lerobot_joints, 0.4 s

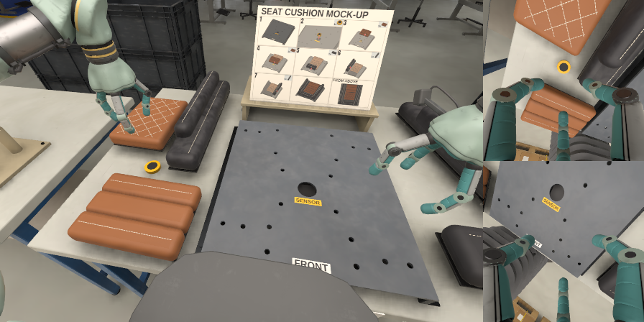R joints 86 59 -59 117 -114 125 -71, 404 -244 212, 0 29 -96, 1 -96 -29, 100, tips 0 -58 146, 50 29 147, -50 29 147. L joints 104 54 -89 86 -129 128 -46, 523 371 196, 1 0 -100, 84 -54 1, 70, tips 0 43 147, 37 -21 147, -37 -22 147. Torso joints 267. Base. Head 9 46. Camera 105 13 523, 69 11 -72, 16 -99 0
{"right_j1.pos": 86.5, "right_j2.pos": 58.7, "right_j3.pos": -58.9, "right_j4.pos": 117.5, "right_j5.pos": -113.8, "right_j6.pos": 124.9, "right_j7.pos": -70.6, "right_grip.pos": 70, "right_thumb_x.pos": 0.0, "right_thumb_y.pos": -58.0, "right_thumb_z.pos": 146.3, "right_index_x.pos": 50.2, "right_index_y.pos": 28.9, "right_index_z.pos": 146.6, "right_middle_x.pos": -50.4, "right_middle_y.pos": 28.8, "right_middle_z.pos": 147.0, "left_j1.pos": 103.9, "left_j2.pos": 53.6, "left_j3.pos": -89.1, "left_j4.pos": 85.5, "left_j5.pos": -128.5, "left_j6.pos": 128.0, "left_j7.pos": -45.9, "left_grip.pos": 49, "left_thumb_x.pos": 0.0, "left_thumb_y.pos": 42.6, "left_thumb_z.pos": 146.8, "left_index_x.pos": 37.1, "left_index_y.pos": -21.5, "left_index_z.pos": 146.7, "left_middle_x.pos": -37.0, "left_middle_y.pos": -21.8, "left_middle_z.pos": 146.7, "t1.pos": 266.9, "forward.pos": 0.0, "left.pos": 0.0, "turn_left.pos": 0.0, "pan.pos": 9.1, "tilt.pos": 45.8}

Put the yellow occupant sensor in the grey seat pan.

{"right_j1.pos": 86.5, "right_j2.pos": 58.7, "right_j3.pos": -58.9, "right_j4.pos": 117.5, "right_j5.pos": -113.8, "right_j6.pos": 124.9, "right_j7.pos": -70.6, "right_grip.pos": 70, "right_thumb_x.pos": 0.0, "right_thumb_y.pos": -57.6, "right_thumb_z.pos": 146.7, "right_index_x.pos": 50.3, "right_index_y.pos": 28.4, "right_index_z.pos": 146.0, "right_middle_x.pos": -50.6, "right_middle_y.pos": 29.1, "right_middle_z.pos": 147.0, "left_j1.pos": 92.6, "left_j2.pos": 55.4, "left_j3.pos": -86.1, "left_j4.pos": 89.2, "left_j5.pos": -128.4, "left_j6.pos": 117.7, "left_j7.pos": -38.6, "left_grip.pos": 49, "left_thumb_x.pos": 0.0, "left_thumb_y.pos": 42.9, "left_thumb_z.pos": 146.9, "left_index_x.pos": 36.9, "left_index_y.pos": -21.2, "left_index_z.pos": 147.1, "left_middle_x.pos": -37.4, "left_middle_y.pos": -21.4, "left_middle_z.pos": 147.2, "t1.pos": 266.8, "forward.pos": 0.0, "left.pos": 0.0, "turn_left.pos": 0.0, "pan.pos": 9.1, "tilt.pos": 45.8}
